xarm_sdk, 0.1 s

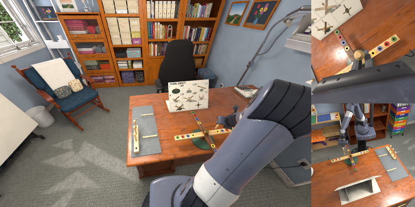R 464 -299 965, 55 -10 -83, -19 -98 -1, 11. Base. Camera 24 151 1544, 74 -1 -67, -2 -100 0
arm.set_servo_cartesian([464.5, -299.4, 965.1, -179.6, -34.3, -11.1])
arm.set_gripper_position(84)
base.move(0.0, 0.0, 0.0)

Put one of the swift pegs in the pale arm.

arm.set_servo_cartesian([474.1, -362.2, 950.6, -180.1, -34.3, -15.8])
arm.set_gripper_position(0)
base.move(-0.2, -0.1, 0.0)
